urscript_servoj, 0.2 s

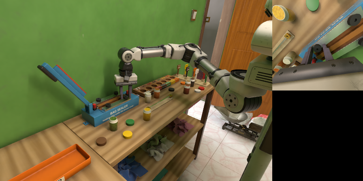R joints 29 109 -90 96 108 -89 95, 730 183 85, 1 -2 -100, 47 88 -1, 34. Torso joints 511. Base. Camera 149 743 495, 61 -67 -42, -73 -68 4
servoj([0.4976, 1.8964, -1.5642, 1.6717, 1.8774, -1.5574, 1.6595])
rq_move(176)
set_torso([0.511])
set_base([0.000, 0.000, 0.0000])

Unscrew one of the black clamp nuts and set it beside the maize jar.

servoj([0.4951, 1.9012, -1.5703, 1.6681, 1.8824, -1.5561, 2.1627])
set_torso([0.512])
